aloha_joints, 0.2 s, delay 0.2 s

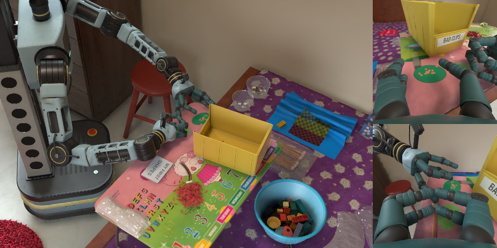R joints -7 33 28 103 102 -71 25, 489 -333 764, 65 72 -24, 75 -67 0, 0, tips 19 -7 108, 19 7 108, -19 9 109, -19 -9 109. L joints 64 -15 -74 46 -95 19 -119, 560 -302 760, 35 -88 -33, -92 -38 3, 64, tips 19 14 131, 19 -66 131, -19 -66 131, -19 67 131. Torso joints 482. Camera 274 -1676 2259, 12 66 -75, 98 -18 0
[1.108, -0.269, -1.294, 0.799, -1.658, 0.340, -2.081, 0.57, 0.019, 0.014, 0.131, 0.019, -0.066, 0.131, -0.019, -0.066, 0.131, -0.019, 0.067, 0.131, -0.131, 0.571, 0.481, 1.792, 1.777, -1.239, 0.434, 0.00, 0.019, -0.007, 0.108, 0.019, 0.007, 0.108, -0.019, 0.009, 0.109, -0.019, -0.009, 0.109, 0.482]

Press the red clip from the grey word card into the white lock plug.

[1.107, -0.275, -1.305, 0.787, -1.670, 0.333, -2.093, 0.57, 0.019, 0.015, 0.132, 0.019, -0.066, 0.131, -0.019, -0.067, 0.131, -0.019, 0.067, 0.131, -0.125, 0.569, 0.472, 1.785, 1.773, -1.235, 0.431, 0.00, 0.019, -0.006, 0.108, 0.019, 0.006, 0.107, -0.019, 0.006, 0.107, -0.019, -0.007, 0.107, 0.481]
